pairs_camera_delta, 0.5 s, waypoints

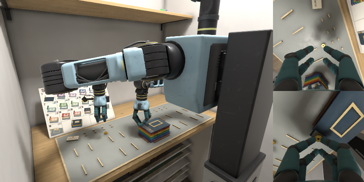R 26 174 818, -1 98 21, 96 7 -29, 11, tips 18 -14 130, 19 13 130, -19 7 131, -19 -5 131. L -191 147 813, 1 96 29, -10 -29 95, 24, tips 18 20 131, 19 -20 131, -19 -20 131, -19 20 131. Base. Camera 501, -1 -96 -29

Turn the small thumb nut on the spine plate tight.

R: position x=-7 y=+1 z=+3 rotation rx=+0.0 ry=+21.9 rz=+6.9 grip=-11 thumb thumb_x=+0 thumb_y=+2 thumb_z=+0 index index_x=+0 index_y=-4 index_z=-1 middle middle_x=+0 middle_y=-8 middle_z=-3 ring ring_x=+0 ring_y=+8 ring_z=-4 | L: position x=+0 y=+0 z=+0 rotation rx=+0.0 ry=+0.0 rz=+0.0 grip=+1 thumb thumb_x=+0 thumb_y=+0 thumb_z=+0 index index_x=+0 index_y=+0 index_z=+0 middle middle_x=+0 middle_y=+0 middle_z=+0 ring ring_x=+0 ring_y=+0 ring_z=+1 | base forward=+0 left=+0 turn_left=+0.0
